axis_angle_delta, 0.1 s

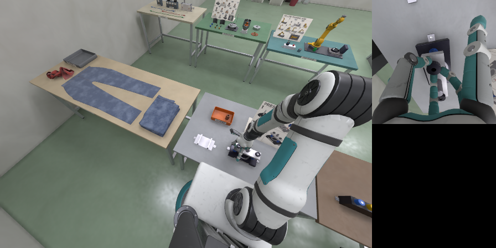R 447 11 964, 0 0 -100, 42 -91 0, 26, tips 0 -21 146, 100 -32 140, 12 17 145, -13 17 146, -100 -33 140. Base. Camera 3 216 1790, 46 22 -86, 42 -91 0

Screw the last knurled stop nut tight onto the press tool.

position: -0.1 0.0 -0.2; rotation: 0.00 0.00 -1.00 26.5; gripper: 1.2; thumb: 0.0 1.1 -0.6; index: 0.0 0.0 0.0; middle: -0.6 -0.9 -0.5; ring: 0.6 -0.9 -0.5; little: 0.0 0.0 0.1
base: 0.0 0.0 0.0
